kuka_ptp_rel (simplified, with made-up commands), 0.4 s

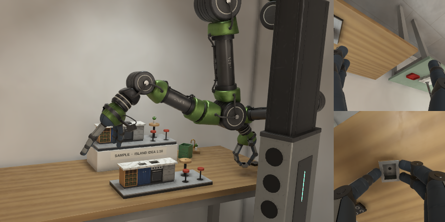R joints -5 -31 110 -28 -106 -45, 204 -261 70, 2 0 -100, 65 76 1, 28, tips 0 -22 146, 12 23 147, -12 23 147. L joints 66 -17 131 -6 -69 -137, 262 540 273, 40 7 -91, -17 98 0, 126, tips 0 75 145, 12 -74 147, -12 -74 147. Torso joints 837. Base. Camera -629 1223 580, 66 -73 -17, -73 -68 4

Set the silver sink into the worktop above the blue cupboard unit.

R: PTP_REL {A1 -16.13, A2 2.27, A3 4.10, A4 18.19, A5 -1.44, A6 30.24}
R: GRIP(12.8)
